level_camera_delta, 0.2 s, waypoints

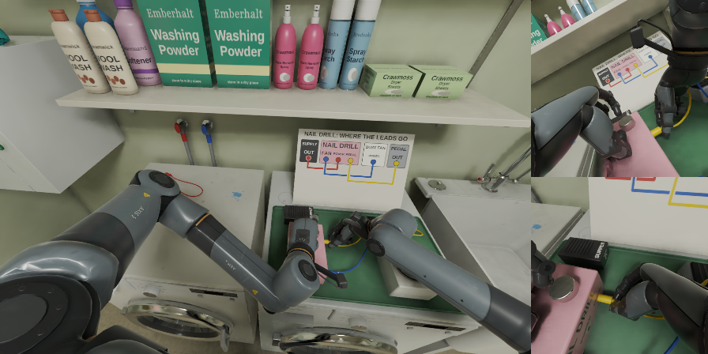R 225 604 354, -55 81 -20, 19 35 92, 0, tips 21 38 125, 24 55 122, 6 44 75, -13 41 67. L 139 530 338, 25 86 45, -10 48 -87, 15, tips 19 -24 106, 26 -68 109, 6 -44 75, -13 -40 67. Base. Camera 628, 0 66 75, 100 0 0

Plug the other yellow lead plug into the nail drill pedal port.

R505498498t503515494i499488495m500500500r500500499 L503511498502499500508t504510501i500500500m500500500r500500499
